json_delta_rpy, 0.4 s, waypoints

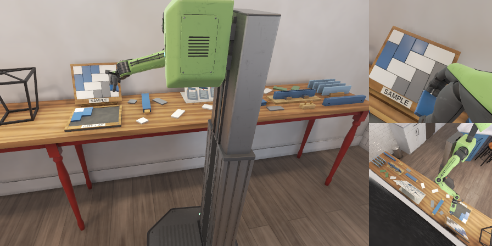R 418 -595 147, 33 -21 -92, 18 -94 28, 45, tips 15 15 124, 24 75 125, 6 75 125, -10 43 56. Base. Camera 148 677 628, -11 -85 -51, -99 12 2

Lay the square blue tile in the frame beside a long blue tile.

{"arm": {"position": {"x": 3.9, "y": 1.0, "z": -0.7}, "rotation": {"roll": -0.1, "pitch": 0.2, "yaw": 0.0}, "grip": 0.32, "thumb": {"thumb_x": 0.4, "thumb_y": 15.0, "thumb_z": -2.0}, "index": {"index_x": -1.3, "index_y": -6.0, "index_z": -1.0}, "middle": {"middle_x": -0.4, "middle_y": -7.4, "middle_z": -2.0}, "ring": {"ring_x": 0.0, "ring_y": 0.0, "ring_z": -0.1}}, "base": {"forward": 28.5, "left": 1.5, "turn_left": 5.8}}
